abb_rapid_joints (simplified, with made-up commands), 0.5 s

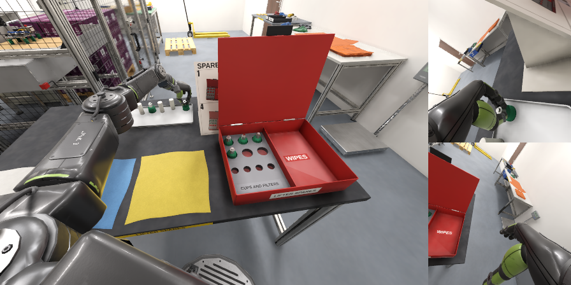R joints -12 132 41 78 119 -82 17, 454 -365 434, 0 0 -100, 100 0 0, 96, tips 15 -12 123, 21 106 124, 4 106 125, -13 107 122, -28 104 102. L joints 86 35 -91 25 115 -48 -46, 716 412 51, 15 8 -99, -91 41 -11, 8, tips 15 -33 124, 24 -53 125, 7 -59 125, -10 -40 60, -21 -40 54. Torso joints 364. Base. Head 20 46. Camera 99 27 484, 65 24 -72, 34 -94 0
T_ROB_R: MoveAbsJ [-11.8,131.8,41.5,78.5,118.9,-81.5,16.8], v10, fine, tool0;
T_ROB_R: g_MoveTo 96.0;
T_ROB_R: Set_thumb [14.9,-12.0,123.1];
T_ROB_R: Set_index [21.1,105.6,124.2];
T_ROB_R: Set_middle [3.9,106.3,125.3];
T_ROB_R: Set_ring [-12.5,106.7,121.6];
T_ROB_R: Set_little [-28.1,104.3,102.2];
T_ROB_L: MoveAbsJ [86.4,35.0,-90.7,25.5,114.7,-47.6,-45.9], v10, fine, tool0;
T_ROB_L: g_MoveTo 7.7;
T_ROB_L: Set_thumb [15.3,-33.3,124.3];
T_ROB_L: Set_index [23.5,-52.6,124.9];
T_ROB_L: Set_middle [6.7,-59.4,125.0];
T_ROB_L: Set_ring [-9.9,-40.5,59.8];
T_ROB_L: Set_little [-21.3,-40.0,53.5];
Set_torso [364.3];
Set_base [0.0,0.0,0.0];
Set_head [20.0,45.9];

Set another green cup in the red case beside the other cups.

T_ROB_R: MoveAbsJ [-11.8,131.8,41.5,78.5,118.9,-81.6,16.8], v10, fine, tool0;
T_ROB_L: MoveAbsJ [94.0,39.2,-97.8,33.9,115.2,-49.4,-39.1], v150, fine, tool0;
T_ROB_L: g_MoveTo 0.0;
T_ROB_L: Set_thumb [15.3,-42.5,121.2];
T_ROB_L: Set_index [22.5,-49.0,123.6];
T_ROB_L: Set_middle [6.0,-54.9,123.1];
T_ROB_L: Set_ring [-9.9,-42.1,56.2];
T_ROB_L: Set_little [-21.5,-41.5,50.9];
Set_base [0.2,0.0,0.0];
Set_head [19.8,45.9];
